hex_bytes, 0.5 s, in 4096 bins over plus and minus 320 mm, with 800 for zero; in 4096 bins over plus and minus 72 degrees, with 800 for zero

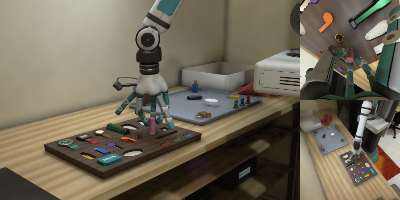R 3 335 1089, 4 100 3, 69 -5 72, 23, tips 0 -20 147, 113 -37 129, 11 16 147, -11 15 147, -112 -36 130. Base. Camera 1179, 0 24 97, 100 1 0

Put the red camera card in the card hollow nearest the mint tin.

7FD8F15DB81480476DE558008097FC7FF8008078007F97FD7FF7FF7F9800800800800800800
